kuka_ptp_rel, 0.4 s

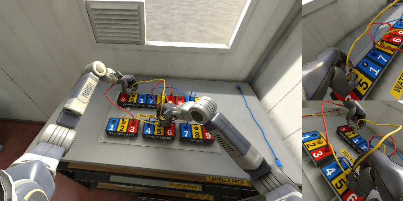R joints 37 43 -71 105 45 -70 29, 461 1 871, -12 31 -94, 88 46 4, 2, tips 19 34 107, 18 57 109, 6 45 63, -10 43 56, -22 42 50. L joints 28 57 -42 58 67 -72 -16, 639 153 870, -13 -34 -93, -88 47 -5, 2, tips 17 -35 107, 18 -58 109, 6 -45 63, -10 -43 56, -22 -42 51. Torso joints 525. Base. Camera 113 8 1386, 68 6 -73, 9 -100 0

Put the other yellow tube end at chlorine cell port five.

R: PTP_REL {A1 0.90, A2 -1.89, A3 -1.29, A4 -0.83, A5 -1.25, A6 1.53, A7 -1.34}
R: GRIP(0.3)
L: PTP_REL {A1 -0.06, A2 -1.09, A3 -0.02, A4 -0.59, A5 -0.24, A6 0.95, A7 -1.13}
L: GRIP(0.0)
